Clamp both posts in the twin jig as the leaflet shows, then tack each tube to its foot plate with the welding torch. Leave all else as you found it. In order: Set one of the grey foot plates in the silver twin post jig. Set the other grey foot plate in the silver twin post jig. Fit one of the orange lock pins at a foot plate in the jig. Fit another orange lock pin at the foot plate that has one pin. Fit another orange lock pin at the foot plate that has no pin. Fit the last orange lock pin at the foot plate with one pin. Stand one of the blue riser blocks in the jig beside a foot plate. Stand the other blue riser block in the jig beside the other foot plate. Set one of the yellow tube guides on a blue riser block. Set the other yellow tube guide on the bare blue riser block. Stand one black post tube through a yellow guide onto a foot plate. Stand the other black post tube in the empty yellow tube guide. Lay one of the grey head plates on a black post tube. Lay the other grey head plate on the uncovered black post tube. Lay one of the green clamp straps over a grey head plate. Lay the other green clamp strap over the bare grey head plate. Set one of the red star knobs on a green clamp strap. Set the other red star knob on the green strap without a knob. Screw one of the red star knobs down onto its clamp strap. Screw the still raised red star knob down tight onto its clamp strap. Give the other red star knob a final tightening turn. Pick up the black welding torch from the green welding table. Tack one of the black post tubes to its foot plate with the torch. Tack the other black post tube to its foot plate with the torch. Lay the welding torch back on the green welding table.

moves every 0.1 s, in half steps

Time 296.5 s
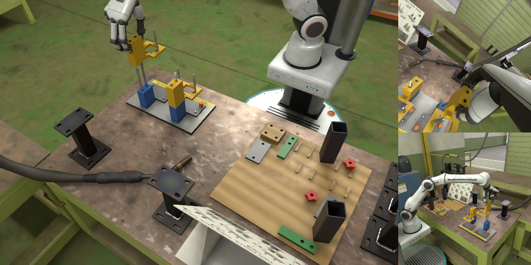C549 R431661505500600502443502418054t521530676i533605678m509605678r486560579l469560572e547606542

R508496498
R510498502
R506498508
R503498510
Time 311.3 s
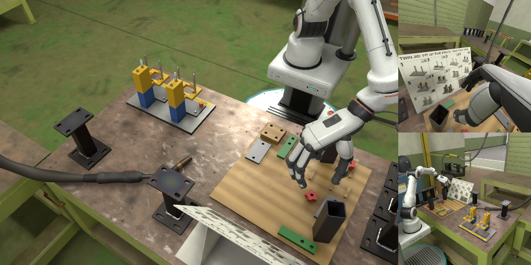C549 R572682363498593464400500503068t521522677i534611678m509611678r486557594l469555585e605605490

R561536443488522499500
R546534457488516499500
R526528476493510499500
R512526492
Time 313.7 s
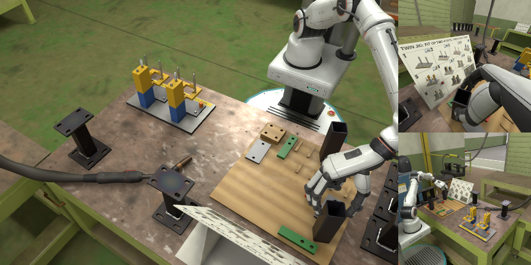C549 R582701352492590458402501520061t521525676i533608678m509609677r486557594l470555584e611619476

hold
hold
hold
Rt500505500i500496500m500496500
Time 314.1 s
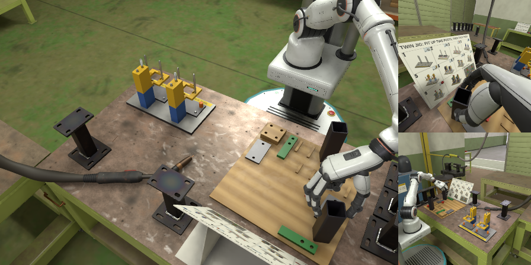C549 R582701352492590458402500520064t521524676i534609678m509609677r486557594l470555585e611619476

Rt500510500i500490500m500491500
Rt500512500i500488500m500489500
Rt501501500i500499500m500500501
Rt501511498i499498499m500498499r500500498l500500498
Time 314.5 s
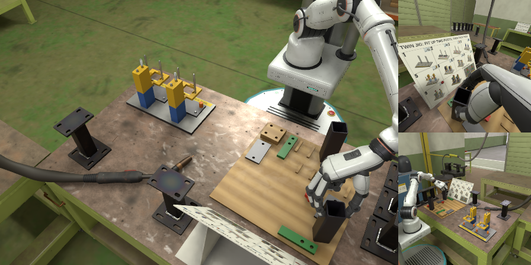C549 R582701352492590458402501520047t521531677i534599678m509600678r486557594l470555585e611619476

Rt503527493i499490497m500491496r500500496l501500496
Rt504539487i498482495m499483493r500500496
Rt503536488m499484494r500500496l501501496
R499490503t503538488i498478495m499481494r500500496l501501496
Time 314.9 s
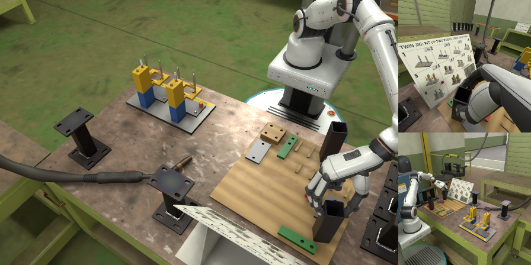C549 R582702352492590458402501520043t521536675i533600677m509601677r486557589l470556580e611619476

R499478503r500500496
R499466503r500501496l500501497
R501458502t505538488i498480495r500501496l500501497
R502462504t506537488r499501496l500501497
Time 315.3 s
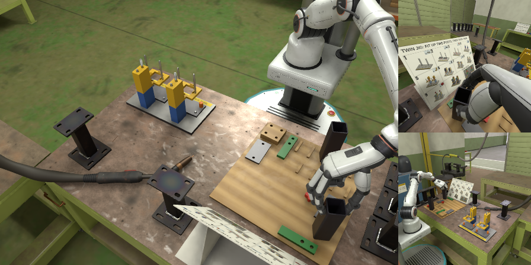C549 R582697352492591458402501520043t520535676i534599678m509600677r486558584l470557576e611618477

Rt505535489i498481495m500482494r499501496l500501497
R499488503
R499494503t505534490i498482495m499484495r500502498l500501498
Rl500501499
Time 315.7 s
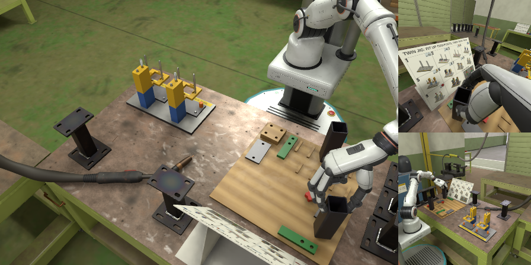C549 R582695352492591458402501520044t520535676i534599678m509600677r486559581l469559573e611618477

Rr500502499
Rt505533490r499502499
hold
hold
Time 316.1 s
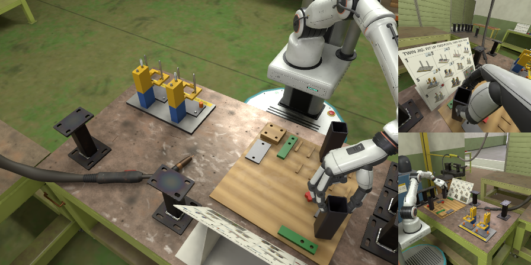C549 R582695352492590458402501520044t521535676i533599678m508600677r485561579l469559572e611618478

hold
hold
hold
hold
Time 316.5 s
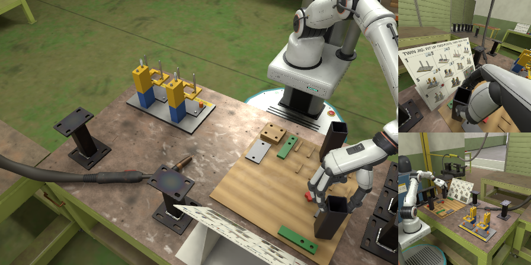C549 R582695352492590458402501520044t521535676i533599678m508600677r485561579l469559572e611618478

hold
hold
hold
hold
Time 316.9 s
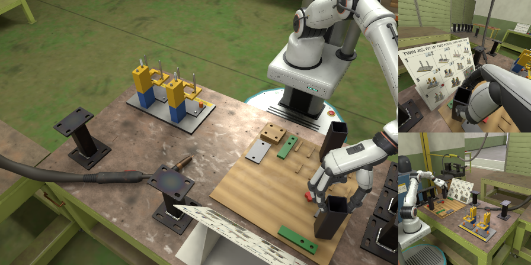C549 R582695352492590458402501520044t521535676i533599678m508600677r485561579l469559572e611618478

hold
hold
hold
hold
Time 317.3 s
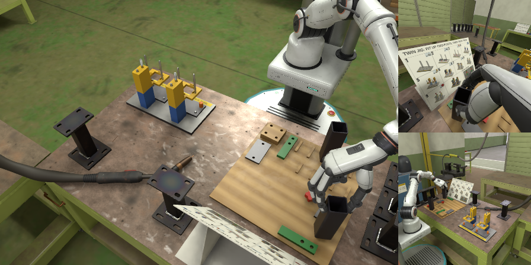C549 R582695352492590458402501520044t521535676i533599678m508600677r485561579l469559572e611618478

hold
hold
hold
hold
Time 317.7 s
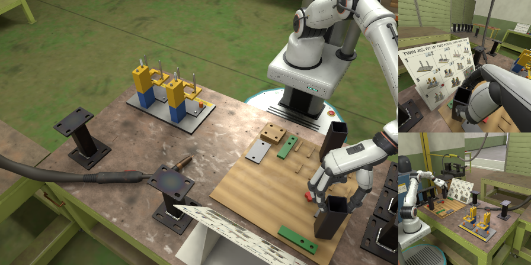C549 R582695352492590458402501520044t521535676i533599678m508600677r485561579l469559572e611618478

R490488521499502498500
R479482539499504498500
R467472561498510496500
R463468574498514496500
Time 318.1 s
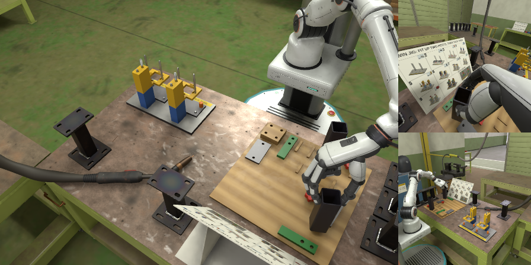C549 R578693359492590458403502523044t521535676i533599678m508600677r485561579l469559572e609612483

R457466586500520496500
R455466594501526497500
R453464594504530498500
R453464594504530498500
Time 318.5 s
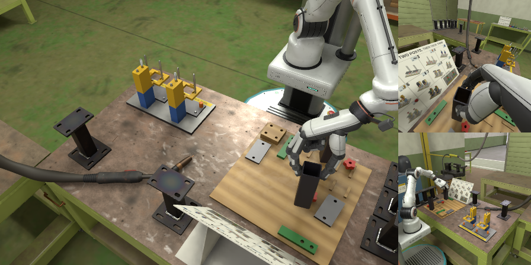C549 R568687378487590459408505539044t521535676i533599678m508600677r485561579l469559572e606602494

R453466594504532500500
R455466594504536500500
R454466592505536502500
R454468592505536502500
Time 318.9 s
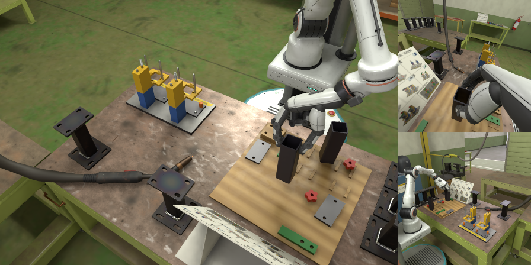C549 R557681398478591465421504561044t521535676i533599678m508600677r485561579l469559572e603596503

R452468593505538502500
R452468593504538503500
R450468594504538503500
R452470593504538503500
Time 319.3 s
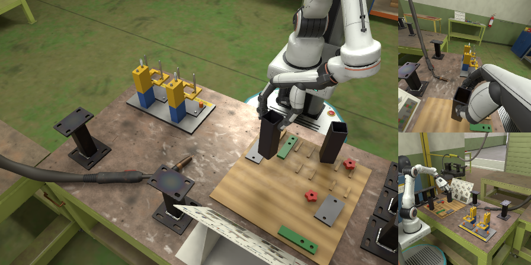C549 R546675417468591473440502580044t521535676i533599678m508600677r485561579l469559572e601593510

R451472591504538503500
R449474592503538501500
R447474593503538501500
R447476593504538503500
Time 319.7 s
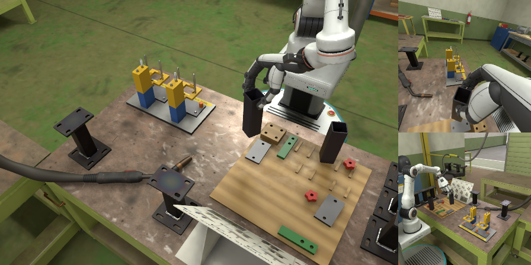C549 R534670437462591483463502593044t521535676i533599678m508600677r485561579l469559572e598590516

R448476590504536503500
R447478593504536500500
R446478594505536502500
R445480592508534503500
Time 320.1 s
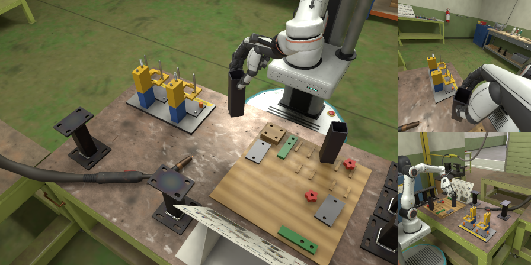C549 R522666457458591495488500599044t521535676i533599678m508600677r485561579l469559572e595589521

R445480592512534501500
R444480590512534501500
R443482588512534501500
R442482586513536503500
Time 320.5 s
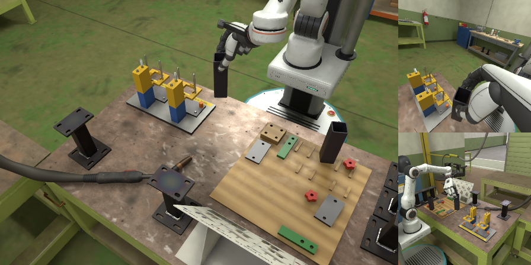C549 R510663477459591511512493599044t521534676i533599678m508600677r485561579l469559572e590590522

R439484585512536505500
R437486585512536505500
R431490578509536505500
R425494566504536505500
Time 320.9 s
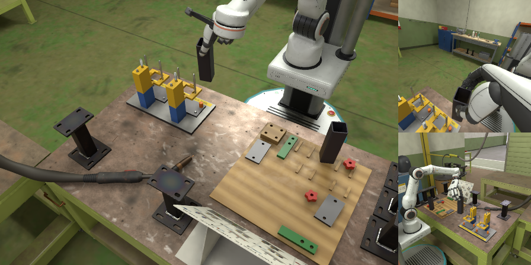C549 R496660495462588527538488592044t521534676i533599678m508600677r485561579l469559572e580592520

R424504540496532506500
R425512515490528507500
R440522492486520507500
R458530478485512505500
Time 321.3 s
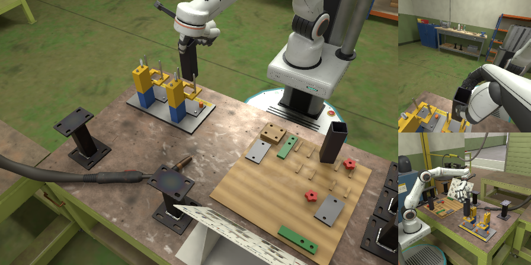C549 R480664499466589529557495582044t521534676i533599678m508600677r485561579l469559572e566600515

R480530483489504505500
R496524493
R504512498
R504500498498498501500
